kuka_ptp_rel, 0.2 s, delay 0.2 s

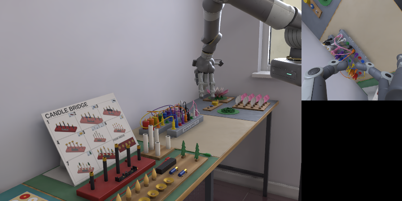R joints -10 60 -71 126 -75 -48 -20, 383 -409 252, 13 -35 -93, -6 93 -36, 19, tips 0 -22 158, 30 124 157, 0 20 160, -30 124 157. Torso joints 917. Base. Camera 798 1182 570, -9 -97 -23, -99 10 -4

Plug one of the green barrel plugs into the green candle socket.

PTP_REL {A1 -3.64, A2 -0.41, A3 2.40, A4 0.85, A5 -3.10, A6 -1.79, A7 14.35}
GRIP(18.7)
